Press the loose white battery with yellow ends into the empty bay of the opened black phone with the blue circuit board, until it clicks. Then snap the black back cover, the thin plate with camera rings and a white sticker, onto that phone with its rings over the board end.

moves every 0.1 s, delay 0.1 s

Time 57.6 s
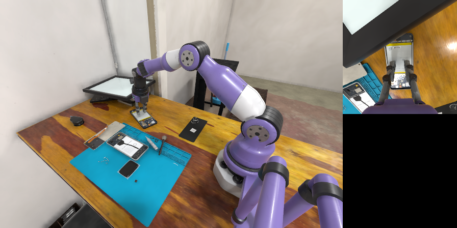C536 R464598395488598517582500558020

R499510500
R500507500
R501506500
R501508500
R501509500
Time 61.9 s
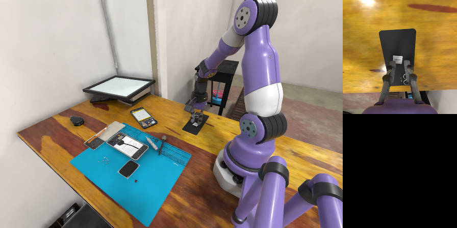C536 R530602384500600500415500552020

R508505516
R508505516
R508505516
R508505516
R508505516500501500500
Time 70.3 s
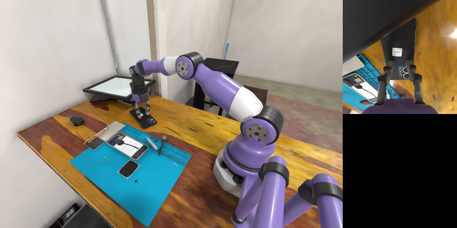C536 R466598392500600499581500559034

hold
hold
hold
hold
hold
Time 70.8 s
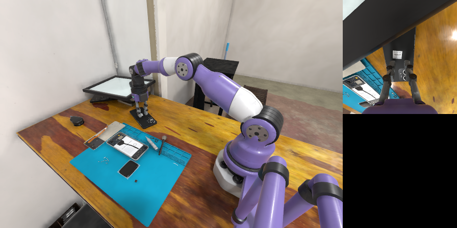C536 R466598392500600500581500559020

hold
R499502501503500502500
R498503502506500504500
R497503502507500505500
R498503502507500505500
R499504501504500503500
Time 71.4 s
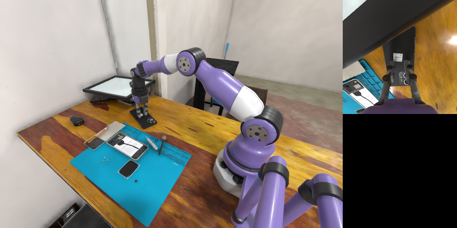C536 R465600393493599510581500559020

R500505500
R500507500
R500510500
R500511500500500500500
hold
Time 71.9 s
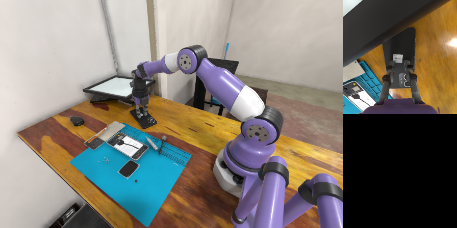C536 R465600393492599511581500559021

R500510500500500500497
R500510500500500500508
hold
hold
hold
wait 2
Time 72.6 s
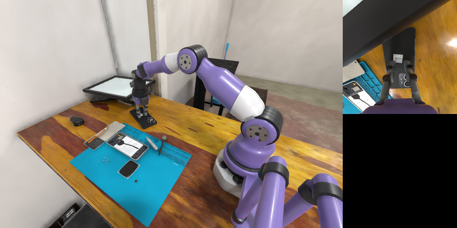C536 R465600393492599511581500559020

R501500499499500500490
R503488498499500499540
R509472493496500497540
R515462487493500495540
R515468486492500494540
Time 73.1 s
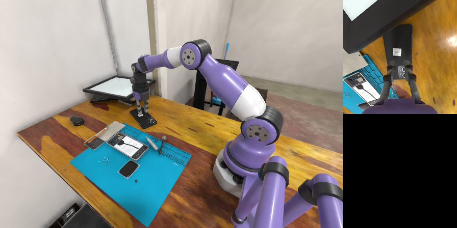C536 R469590390496600506581500559011

R512479489494500495540
R507489495497500497540
R503497498498500499535
hold
R500500500
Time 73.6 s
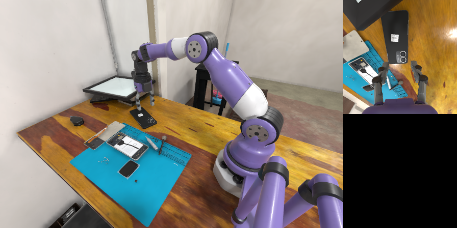C536 R472584387500600500581500559065

hold
hold
hold
hold
hold
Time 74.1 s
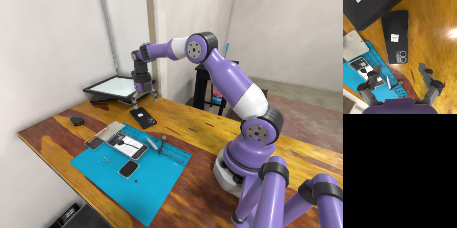C536 R472584387500600500581500559082

hold
hold
hold
hold
hold
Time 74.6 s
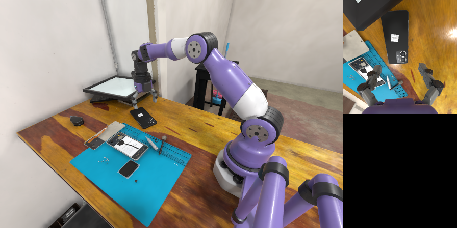C536 R472584387500600500581500559082

done
